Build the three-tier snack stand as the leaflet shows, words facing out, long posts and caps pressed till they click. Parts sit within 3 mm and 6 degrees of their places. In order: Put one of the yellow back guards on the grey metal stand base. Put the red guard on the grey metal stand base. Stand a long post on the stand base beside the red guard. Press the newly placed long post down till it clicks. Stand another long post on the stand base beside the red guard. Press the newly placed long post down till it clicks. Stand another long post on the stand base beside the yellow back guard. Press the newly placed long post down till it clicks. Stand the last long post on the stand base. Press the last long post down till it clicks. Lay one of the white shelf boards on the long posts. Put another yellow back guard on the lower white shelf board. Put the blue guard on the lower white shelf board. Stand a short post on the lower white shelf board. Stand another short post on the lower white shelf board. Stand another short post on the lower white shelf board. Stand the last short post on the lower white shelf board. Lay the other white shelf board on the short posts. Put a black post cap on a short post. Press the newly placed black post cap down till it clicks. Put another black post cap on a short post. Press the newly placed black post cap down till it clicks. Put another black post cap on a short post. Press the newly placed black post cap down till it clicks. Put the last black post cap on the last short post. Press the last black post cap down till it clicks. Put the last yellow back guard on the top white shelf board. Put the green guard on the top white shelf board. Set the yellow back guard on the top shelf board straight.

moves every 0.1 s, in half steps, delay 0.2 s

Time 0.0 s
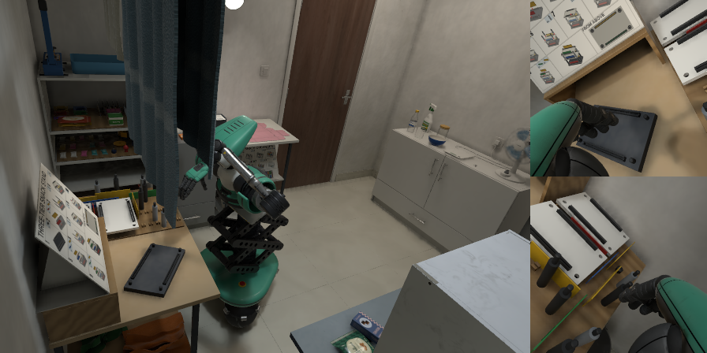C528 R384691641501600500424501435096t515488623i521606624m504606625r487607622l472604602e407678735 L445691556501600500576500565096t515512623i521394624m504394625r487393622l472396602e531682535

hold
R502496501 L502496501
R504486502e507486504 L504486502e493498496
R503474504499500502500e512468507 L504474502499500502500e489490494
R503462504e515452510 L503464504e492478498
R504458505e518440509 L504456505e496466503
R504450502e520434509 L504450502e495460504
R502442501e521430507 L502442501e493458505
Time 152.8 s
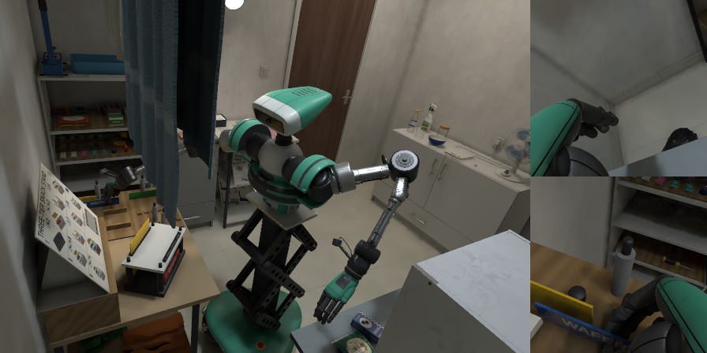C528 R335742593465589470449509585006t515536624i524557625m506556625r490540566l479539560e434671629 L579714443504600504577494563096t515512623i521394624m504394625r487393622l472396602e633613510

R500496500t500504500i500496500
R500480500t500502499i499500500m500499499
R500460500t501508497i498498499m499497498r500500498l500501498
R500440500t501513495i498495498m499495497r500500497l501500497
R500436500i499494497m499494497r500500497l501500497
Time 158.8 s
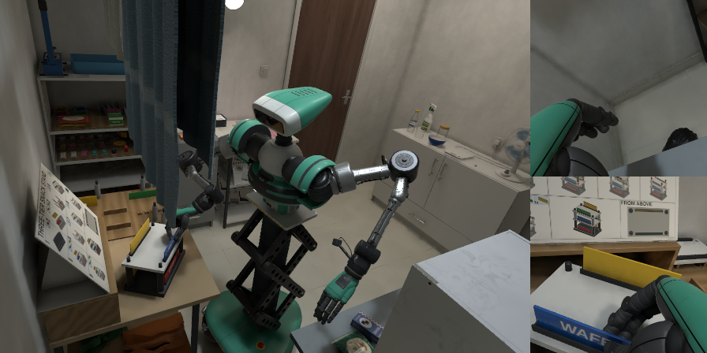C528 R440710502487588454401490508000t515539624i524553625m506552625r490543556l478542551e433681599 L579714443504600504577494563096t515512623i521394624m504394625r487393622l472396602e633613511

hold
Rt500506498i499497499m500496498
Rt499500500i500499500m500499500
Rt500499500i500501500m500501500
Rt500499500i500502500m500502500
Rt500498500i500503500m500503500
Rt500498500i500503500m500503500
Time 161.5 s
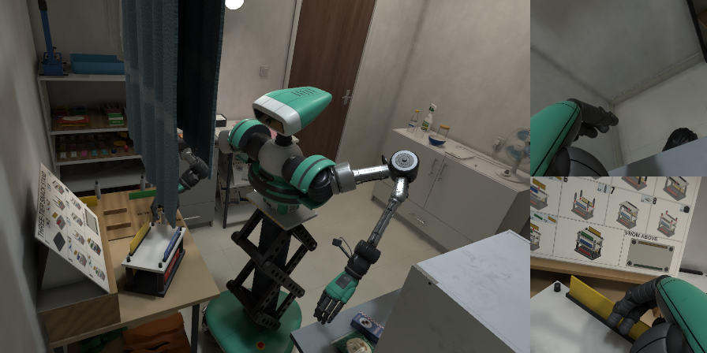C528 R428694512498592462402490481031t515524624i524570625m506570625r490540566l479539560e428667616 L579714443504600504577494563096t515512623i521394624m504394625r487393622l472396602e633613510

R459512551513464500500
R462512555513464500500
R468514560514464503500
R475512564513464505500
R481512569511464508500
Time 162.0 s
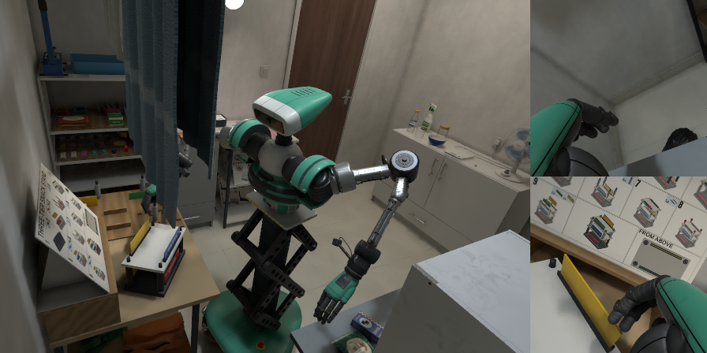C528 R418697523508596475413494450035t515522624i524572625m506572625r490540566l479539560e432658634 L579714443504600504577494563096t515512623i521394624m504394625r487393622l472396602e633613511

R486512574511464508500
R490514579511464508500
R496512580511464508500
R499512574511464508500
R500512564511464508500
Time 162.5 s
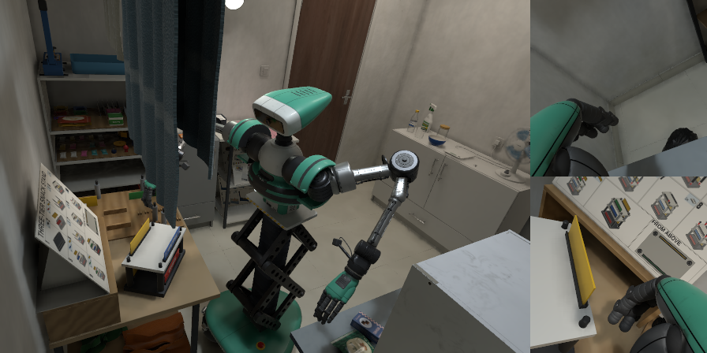C528 R413701544507599489436496423035t515522624i524572625m506572625r490540566l479539560e444644653 L579714443504600504577494563096t515512623i521394624m504394625r487393622l472396602e633613510

R500514552511464508500
R501516546511464508500
R499526549508472506500
R499546558
R500560552e520490513
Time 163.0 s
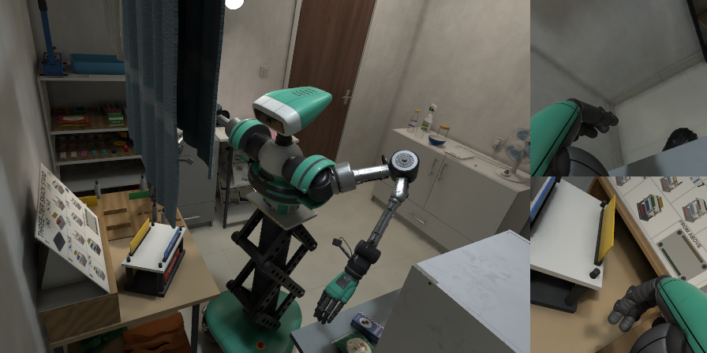C528 R413705559501600499464500407035t515522624i524572625m506572625r490540566l479539560e451637659 L579714443504600504577494563096t515512623i521394624m504394625r487393622l472396602e633613510

R501566532
R499552511
R501528503
hold
hold
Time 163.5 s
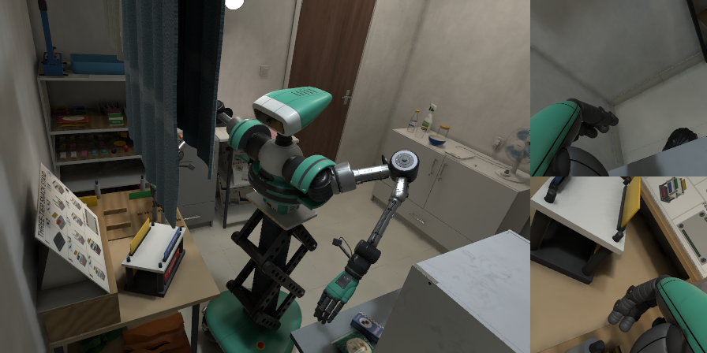C528 R413718567500600500466500406035t515522624i524572625m506572625r490540566l479539560e453636660 L579714443504600504577494563096t515512623i521394624m504394625r487393622l472396602e633613511

hold
hold
R498520499503498499500
R499540497
R501556498
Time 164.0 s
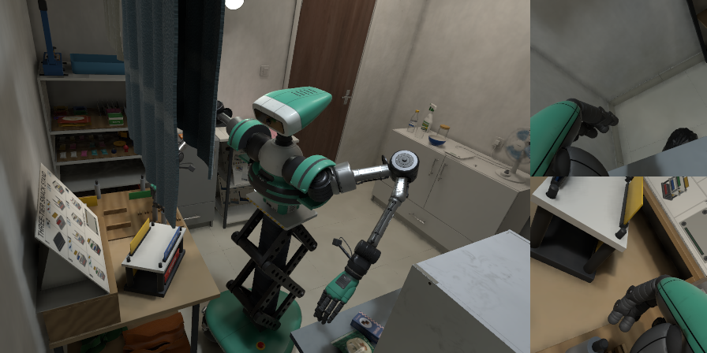C528 R413719567500600500466500406035t515522624i524572625m506572625r490540566l479539560e453636660 L579714443504600504577494563096t515512623i521394624m504394625r487393622l472396602e633613511

R500558500t500502500i500498500m500497500
R499552502t500505500i500496500m500495500
R500540500i500496500m500495500
R500520500t500504500i500496500m500495500
R502508501t500503500i500496500m500495500
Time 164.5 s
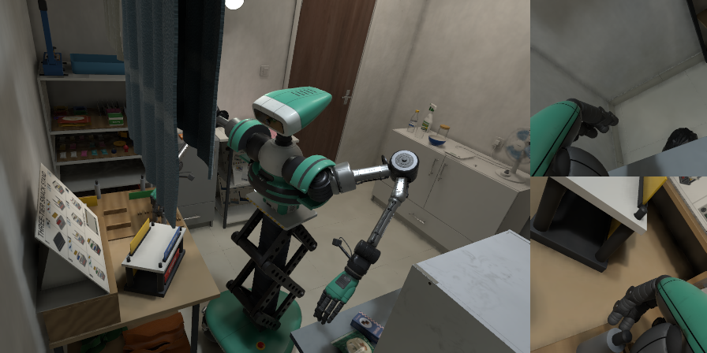C528 R412732567501600501467501406028t515525624i524569625m506568625r490540566l479539560e448642657 L579714443504600504577494563096t515512623i521394624m504394625r487393622l472396602e633613511

Rt500503500i500496500m500495500
Rt500503500i500496500m500495500
Rt500499500i500496500m500499500
R500496500i500495500
R500482500t500504499i500499500m500497499
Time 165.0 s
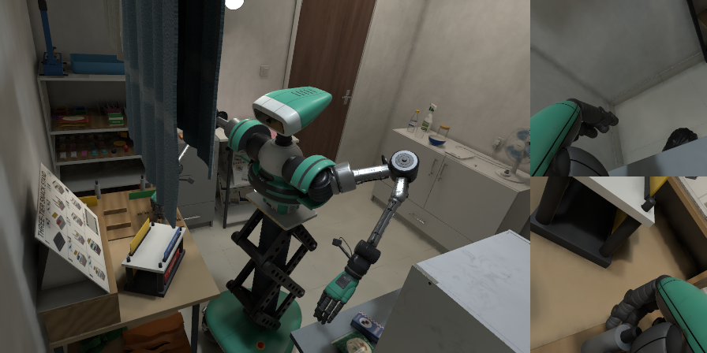C528 R413734567501600501467501406020t515528624i524564625m506562626r490540566l479539560e448642657 L579714443504600504577494563096t515512623i521394624m504394625r487393622l472396602e633613511

R500462500t501510498i499499499m500495498r500501498l500501498
R501446498t501509498i499500499r500500497l501500497
R500442500i499498499r500500497l501500497
R500462500t500508498i499496499r500500497l501500497
R500484500r500500497
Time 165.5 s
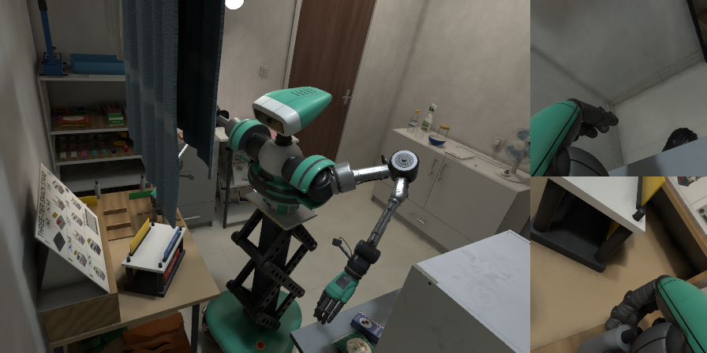C528 R413726567500600501467501406018t516529624i524563625m507561625r490540564l479539557e451638659 L579714443504600504577494563096t515512623i521394624m504394625r487393622l472396602e633613511

Rm499495498r500500497l500500498
R498500499r500500497l500500498
R498496499t500509498l500500498
R500476496r500501498l500501498
R504450488r500501498
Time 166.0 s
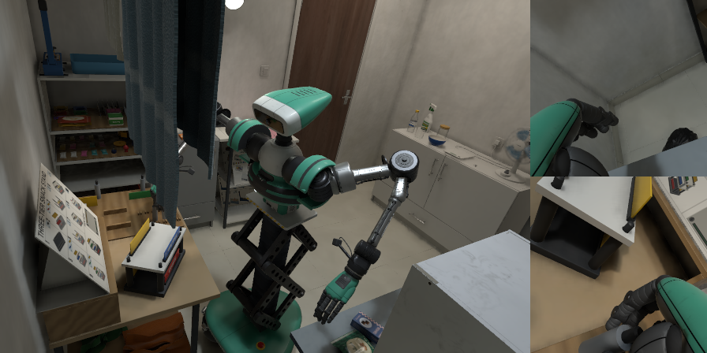C528 R413723567501600501467501406017t515529624i523563625m506561625r490540559l479539554e451638659 L579714443504600504577494563096t515512623i521394624m504394625r487393622l472396602e633613511

R509430466l500501499
R514426444i500495499r500501499l500501499
R519436422500506500500t500510498m500495498
R521452409499510502500r499501499l500501499
R521462400499512502500t500510497m500494498r499501499
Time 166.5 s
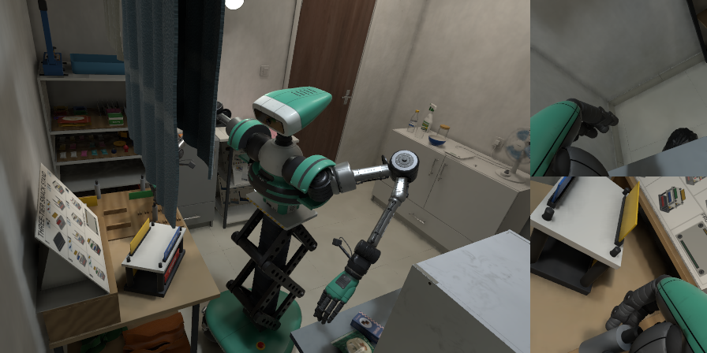C528 R415708559500600501467501406017t515529624i524562625m506561625r490541557l478541552e449639658 L579714443504600504577494563096t515512623i521394624m504394625r487393622l472396602e633613511

R522468399499510502500t500511497i499495498r500502499
R523470397499508502500e438558415
R525472398499508502500e442550404
R525470398501508503500e448542398
R526472399501508503500
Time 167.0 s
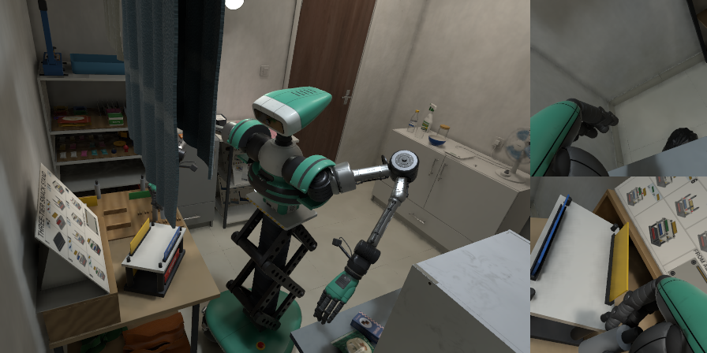C528 R420700537500600501459501409017t515530624i524562625m506561625r490543556l478542551e437651644 L579714443504600504577494563096t515512623i521394624m504394625r487393622l472396602e633613511

R525470398499508502500
R524472399499508502500
R524470399498508504500
R526470400498508504500
R526472400499508502500e495494384
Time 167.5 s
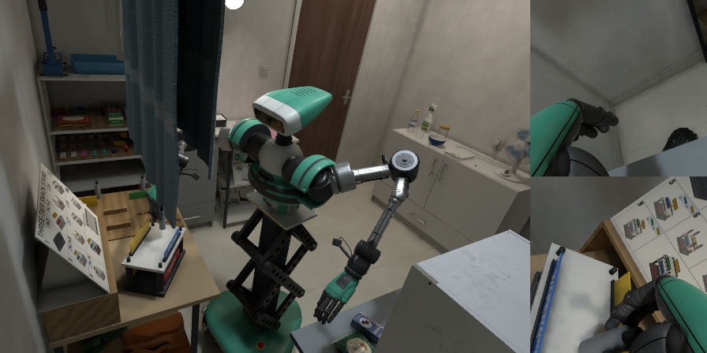C528 R427692508498600501452500412017t515530624i524562625m506561625r490543556l478542551e425661609 L579714443504600504577494563096t515512623i521394624m504394625r487393622l472396602e633613510

R525472398501508503500e503486386
R523478397500510504500e513484385
R524488399498510504500
R521518418
R513542441
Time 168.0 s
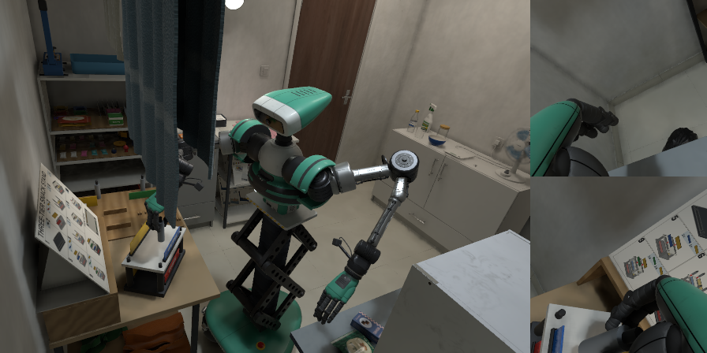C528 R433686482496600502445500416017t515530624i524562625m506561625r490543556l478542551e428659580 L579714443504600504577494563096t515512623i521394624m504394625r487393622l472396602e633613511

R507556470
R501554489
R499536502
hold
hold
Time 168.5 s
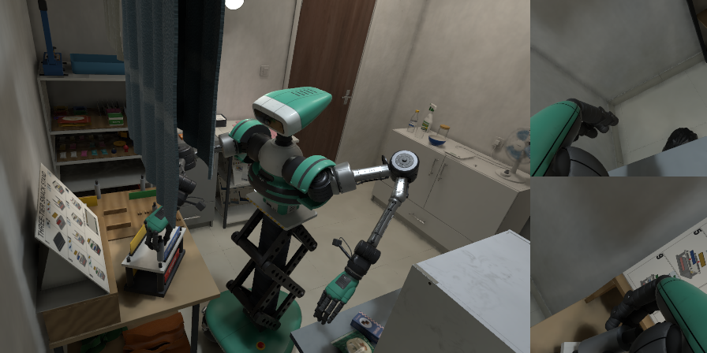C528 R436696471496600502444499417017t515530624i524562625m506561625r490543556l478542551e431663574 L579714443504600504577494563096t515512623i521394624m504394625r487393622l472396602e633613511

R500500500
hold
R500502500502502501500
R500504500503502504500
R500510500
R499518502502500501500
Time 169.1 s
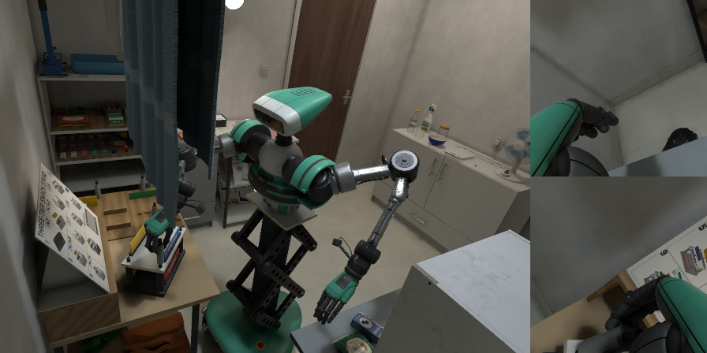C528 R436697471496600501444499417017t515530624i524562625m506561625r490543556l478542551e431663574 L579714443504600504577494563096t515512623i521394624m504394625r487393622l472396602e633613511

R499526502
R500528500
R500518500
R500506500
hold
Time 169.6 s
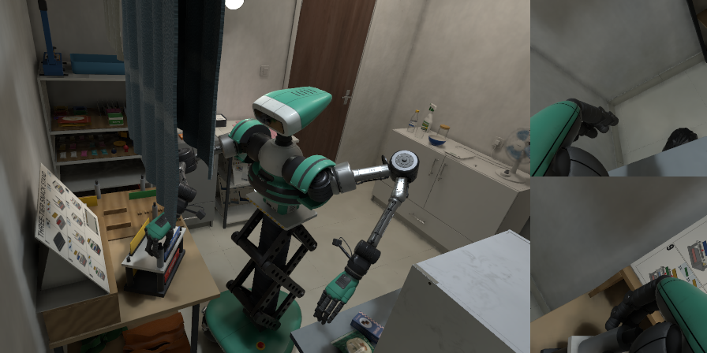C528 R436702471494600503443499418017t515530624i524562625m506561625r490543556l478542551e432665574 L579714443504600504577494563096t515512623i521394624m504394625r487393622l472396602e633613511

hold
Rt500505499i500498500m500497499
Rt501500500i500499500m500499500
Rt500499500i500501500m500501500
Rt500499500i500502500m500502500
Rt500498500i500503500m500503500
Rt500497500i500503500m500503500
Rt500496500i500505500m500507500r500498504l500499503
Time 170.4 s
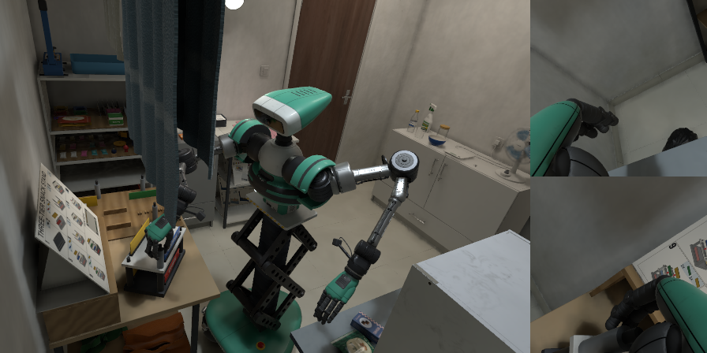C528 R436703471494600503443499418021t515528624i524564625m506563626r490543556l478542551e432666574 L579714443504600504577494563096t515512623i521394624m504394625r487393622l472396602e633613511

Rr500499504
Rt500499500r500498507l501498506
Rl500499503
R500486500r499500503l500500503
R500464500r500500502l500500502e496478495
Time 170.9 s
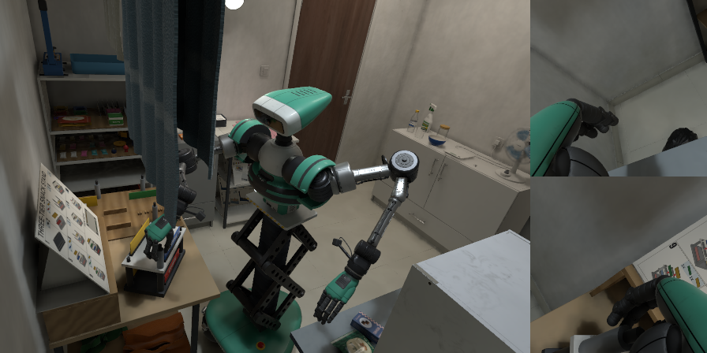C528 R436703471494600503443499418031t515524624i524569625m506570626r490541561l478540555e432666574 L579714443504600504577494563096t515512623i521394624m504394625r487393622l472396602e633613511

R500446500r500500502
R500440500
R500438504r500500501l501500501
R497434510
R489440530
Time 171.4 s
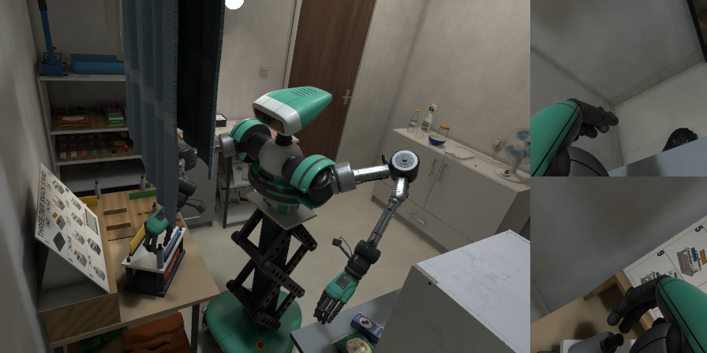C528 R436692472494600503443499418031t515524624i524569625m506570626r490541565l478540558e431660573 L579714443504600504577494563096t515512623i521394624m504394625r487393622l472396602e633613510

R479458561l500499501
R470482586
R468508599499500497500e474506600
R466526602500500496500t500498500i500502500m500502500
R466534602
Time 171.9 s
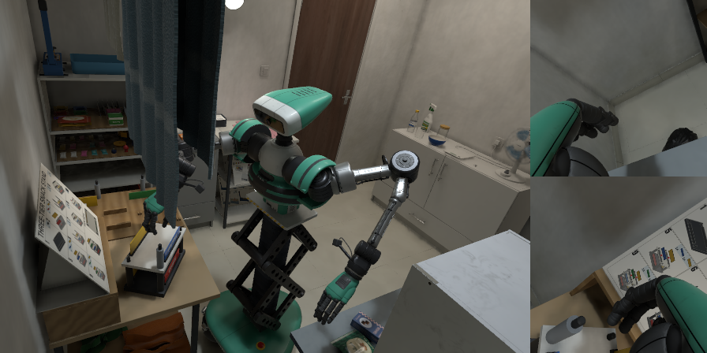C528 R432682482494600502443498418031t515524624i524570625m506570626r490541566l479539560e427658582 L579714443504600504577494563096t515512623i521394624m504394625r487393622l472396602e633613510

R465534601
R467536600500500496500
R467534600
R466534602
R465534601501500498500
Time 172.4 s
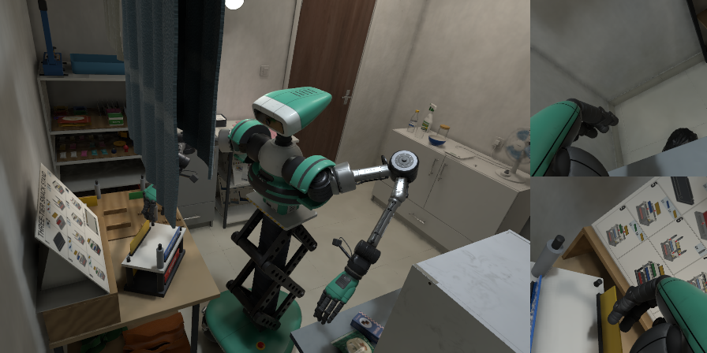C528 R422690510497600501443499418035t515522624i524571625m506572626r490541566l479539560e426660616 L579714443504600504577494563096t515512623i521394624m504394625r487393622l472396602e633614511

R467534600
R467532600499500497500
R467532600
R465532601
R466534599499500497500
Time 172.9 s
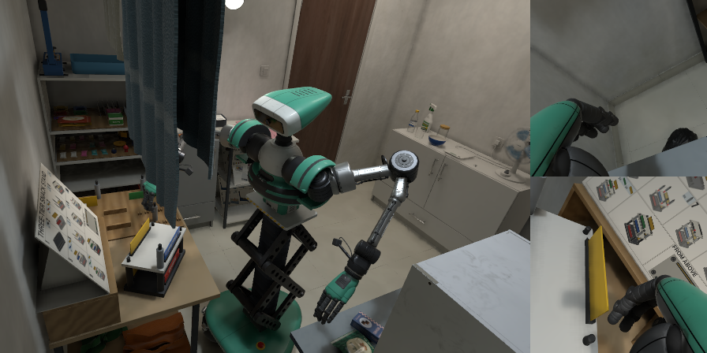C528 R415698534498600501443500418035t515522624i524571625m506572626r490541566l479539560e434654639 L579714443504600504577494563096t515512623i521394624m504394625r487393622l472396602e633614511

R465534601
R465532601
R466534599501500498500
R466538598e543462530
R473544581499500497500
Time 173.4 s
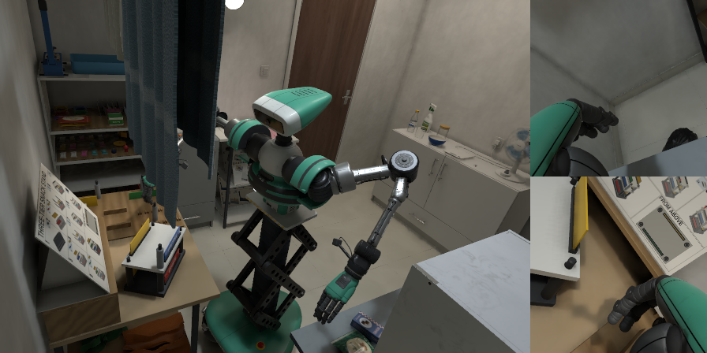C528 R406707559499600500443500418035t515522624i524571625m506572626r490541566l479539560e448639657 L579714443504600504577494563096t515512623i521394624m504394625r487393622l472396602e633614511

R481550553
R491544525
R498524508
hold
R502500501
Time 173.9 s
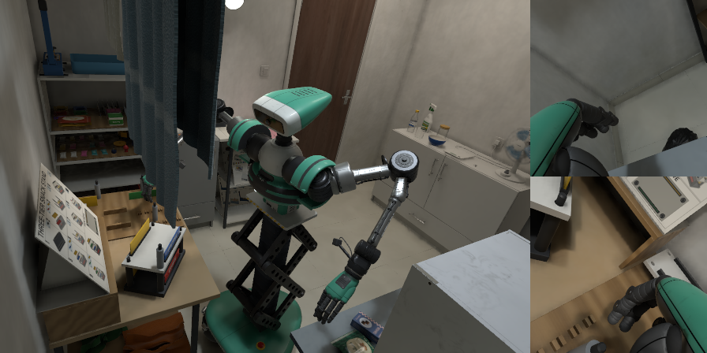C528 R400718576501600500443500418035t515522624i524571625m506572626r490541566l479539560e454634661 L579714443504600504577494563096t515512623i521394624m504394625r487393622l472396602e633614511

hold
R500510500
R501528498502500501500
R503546499
R500556500
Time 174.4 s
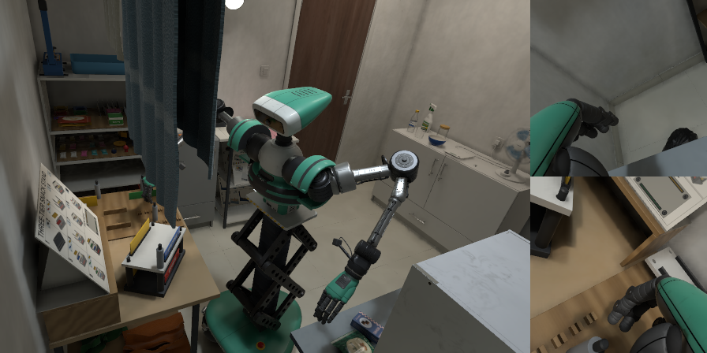C528 R400719576501600500443500418035t515522624i524571625m506572626r490541566l479539560e454635661 L579714443504600504577494563096t515512623i521394624m504394625r487393622l472396602e633614511

R499556502t500506500i500495500m500494500
R500546500
R500530500t500505500i500494500m500494499
R500514500t500505500i500494500m500494499
Rt500504500i500494500m500494500
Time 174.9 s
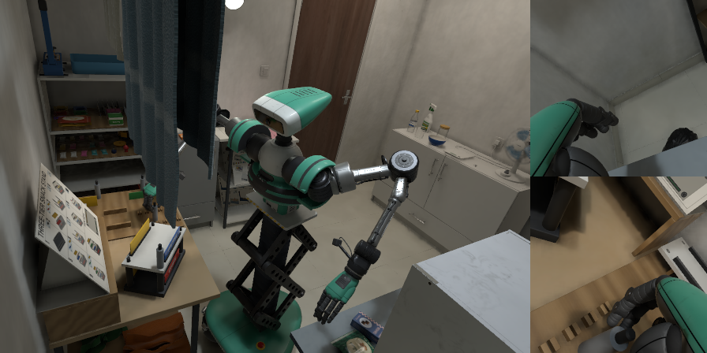C528 R400733576501600500443501418025t515527624i524567625m506567626r490541566l479539560e450640658 L579714443504600504577494563096t515512623i521394624m504394625r487393622l472396602e633614511

Rt500504500i500494500
Rt500503499i499498499m500500499
Rt501508497i499498498m500499498r500500499l500501498
R500490500t501512496i499496498m500496498r500500497l501500497
R500472500t501509498m500496499l501501497
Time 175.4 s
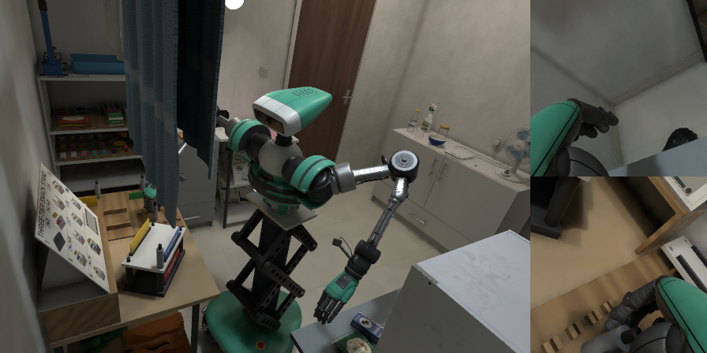C528 R400734576500600500443501418018t515529625i524562626m506563626r490541566l479539560e449640658 L579714443504600504577494563096t515512623i521394624m504394625r487393622l472396602e633614511

R500454500t501506499i499496499r500500497l501501497
R500442500r500500497
R501450498r500500497l500500498
R500472500t501507498m500497499r500500497l500500498
hold
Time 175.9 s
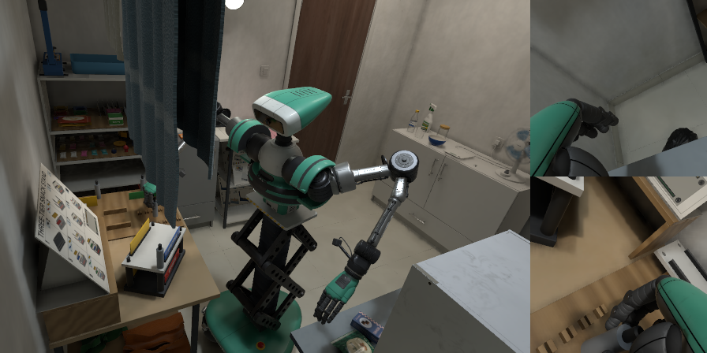C528 R400725576500600501443501418018t515530624i524563625m506563625r490541561l479540555e453636660 L579714443504600504577494563096t515512623i521394624m504394625r487393622l472396602e633614511

Rt500508498i499496499r500501497l500501498
Rl500501498
R502486496
R502458492r499501499l500501499
R501432476t501508498m500496498
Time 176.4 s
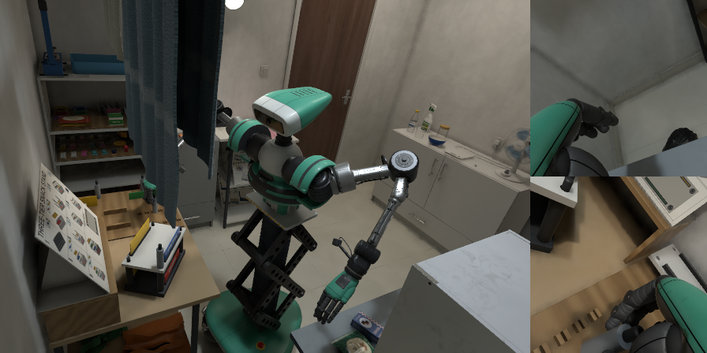C528 R400723576500600501443501418018t515530624i524563625m506563625r490541557l479541552e453635660 L579714443504600504577494563096t515512623i521394624m504394625r487393622l472396602e633614511

R502420449
R504424423
R507436406i500495499r500501499
R507450397t501509498
R505458392
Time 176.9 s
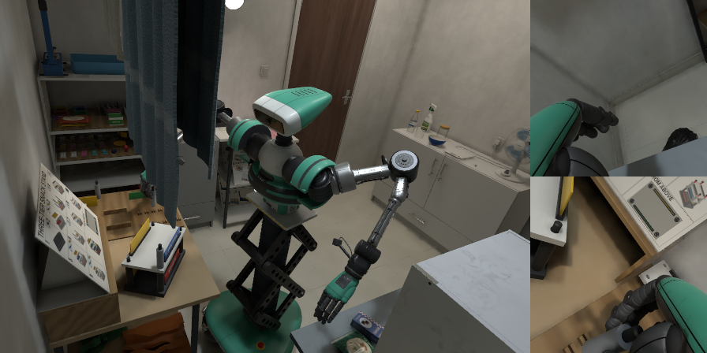C528 R401707567500600501443501418017t515530624i524563625m506563625r490542556l478542551e452636659 L579714443504600504577494563096t515512623i521394624m504394625r487393622l472396602e633614511

R506460390e434560424
R508460391
R509458389t501510497
R509462389499500502500m500495498
R508460391
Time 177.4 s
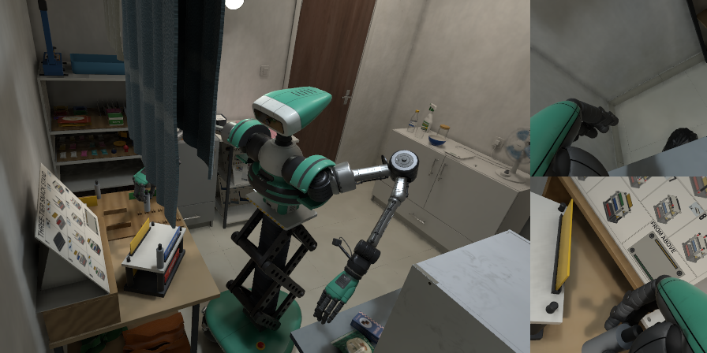C528 R403695538501600501443501418017t515530624i524562625m506563625r490543556l478542551e433653638 L579714443504600504577494563096t515512623i521394624m504394625r487393622l472396602e633613511

R508460391
R508460391
R508462391
R508464391e486488389
R508466391
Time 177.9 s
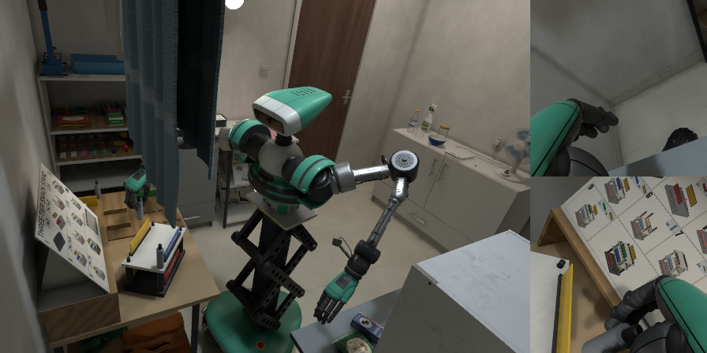C528 R405686512500600501443501418017t515531624i525562626m507563625r490543556l478542551e425658615 L579714443504600504577494563096t515512623i521394624m504394625r487393622l472396602e633613511

R506480390498500504500
R506500390
R505530405
R504566432499500502500
R502584462
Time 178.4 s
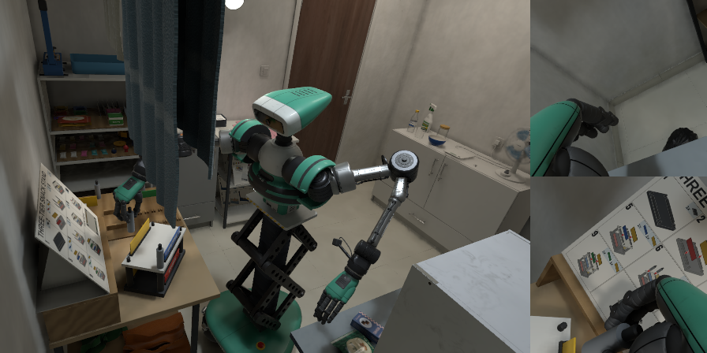C528 R407680481500600501444501417017t515531624i525562626m507563625r490543556l478542551e426656582 L579714443504600504577494563096t515512623i521394624m504394625r487393622l472396602e633613511

R500580487
R498556499
hold
R499506502
R500500500
